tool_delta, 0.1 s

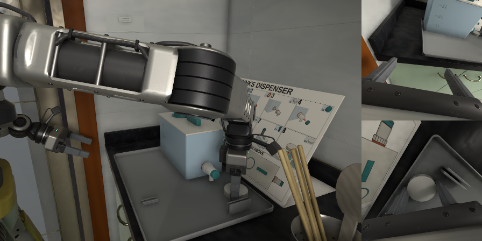R 143 356 556, 0 100 0, -29 0 -96, 61. L -326 325 766, 86 45 25, 28 0 -96, 110. Base. Camera 1205, 0 29 96, 100 1 0

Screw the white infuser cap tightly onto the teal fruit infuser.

R499501489500500500490 B500500500
